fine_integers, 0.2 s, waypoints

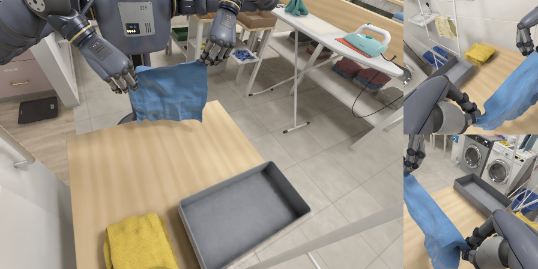R 473 -109 1060, -18 30 -94, 90 44 -4, 0, tips 14 39 125, 22 48 125, 5 53 127, -12 47 122, -27 49 109. L 474 111 1097, -15 -26 -95, -91 42 3, 0, tips 13 -43 124, 22 -47 125, 8 -51 126, -13 -47 122, -27 -48 109. Base. Camera 929 -160 1389, -52 36 -77, 44 89 12
47263,-10898,105985,-14990,-23768,-2246,0,1392,3857,12506,2151,4846,12507,540,5280,12684,-1242,4667,12173,-2733,4917,10942,47351,11072,109733,15549,-24081,1983,0,1308,-4303,12432,2177,-4691,12454,815,-5096,12591,-1264,-4679,12200,-2723,-4847,10927,0,0,0

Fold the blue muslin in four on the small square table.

46587,-10840,108868,-15455,-23598,-2319,0,2072,8209,9983,1771,2498,11274,497,3733,11833,-1242,4744,12172,-2799,4896,10932,46503,11734,109624,15826,-23814,2070,0,2090,-8361,9981,1753,-2504,11214,478,-3790,11876,-1264,-4672,12200,-2710,-4923,10925,18,0,-1
